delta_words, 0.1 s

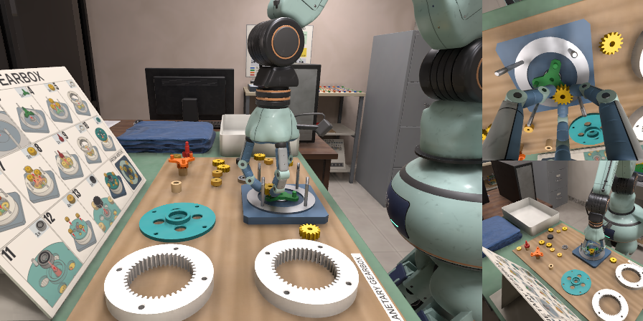R 56 229 550, 0 100 0, -66 0 -75, 25, tips 0 -20 145, 18 10 145, -17 10 145. Base. Camera 288, 0 31 95, 100 -1 0

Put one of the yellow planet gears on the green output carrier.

R down 4 tipaway 0 close 15t500505497i493496496m508496497 B500500500
